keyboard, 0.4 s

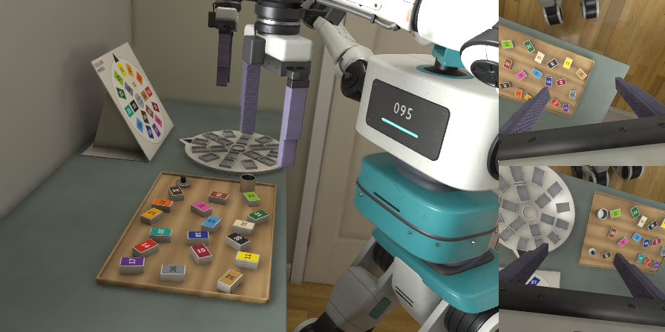R -40 294 1154, 0 98 -18, -2 -18 -98, 128. L 47 265 684, 0 100 0, 41 0 -91, 128. Base. Camera 551, 3 41 91, 100 -8 0

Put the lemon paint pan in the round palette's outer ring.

R> d6 f50 s5 k5 e5 l5
